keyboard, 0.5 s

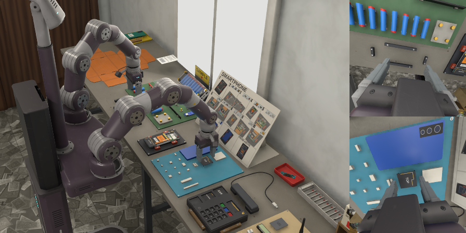R 144 1320 1568, 0 100 0, 88 0 47, 60. L -200 1220 1951, 0 100 0, 46 0 -89, 94. Base. Camera 1354, 0 58 82, 100 0 0

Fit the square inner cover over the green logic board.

R> f15 s1
